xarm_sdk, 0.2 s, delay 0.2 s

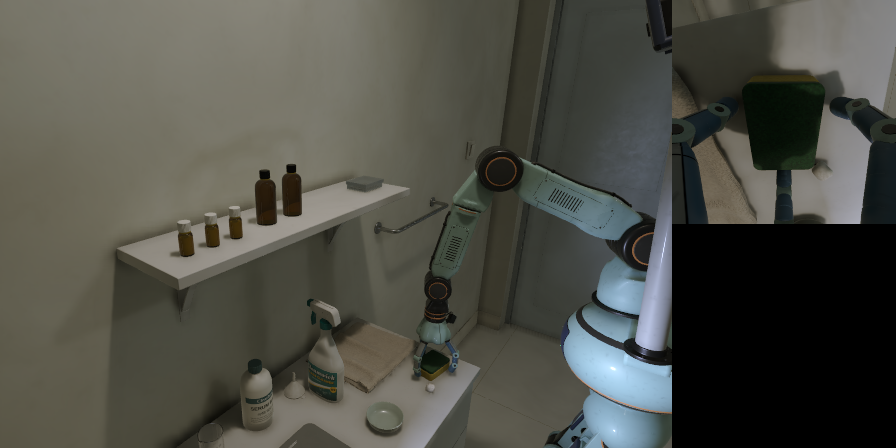R 401 207 25, -2 2 -100, -76 64 3, 100, tips 0 -58 147, 50 29 147, -50 29 147. Camera -11 1194 809, 58 -75 -33, -79 -62 1
arm.set_servo_cartesian([401.2, 206.9, 24.6, 178.4, 0.4, -130.1])
arm.set_gripper_position(597)
arm.move_thumb(0.0, -57.8, 147.0)
arm.move_index(50.1, 29.0, 146.7)
arm.move_middle(-50.1, 29.0, 146.7)

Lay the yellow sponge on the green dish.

arm.set_servo_cartesian([401.2, 207.4, 22.1, 178.5, 0.6, -130.1])
arm.set_gripper_position(580)
arm.move_thumb(0.0, -54.3, 147.0)
arm.move_index(47.7, 27.6, 146.7)
arm.move_middle(-47.7, 27.6, 146.7)
